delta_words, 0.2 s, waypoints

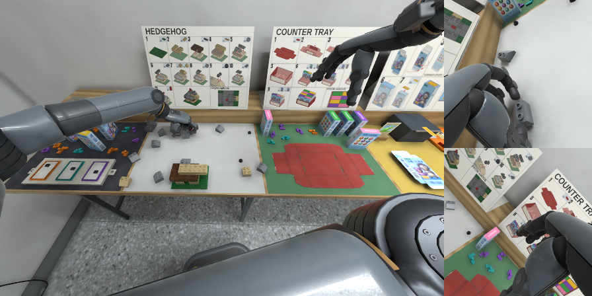R 280 191 355, 0 100 0, -25 0 97, 96, tips 17 -13 122, 29 106 123, 6 107 125, -18 107 121. L -167 482 475, 0 100 0, -93 0 -38, 23, tips 17 -19 107, 26 -73 109, 6 -43 75, -13 -40 67. Head -14 51. Camera 497, 0 77 63, 100 0 0

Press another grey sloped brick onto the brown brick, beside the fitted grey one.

R right 0t500500500 L down 1 open 1t500500500i500500500m500500500r500500500
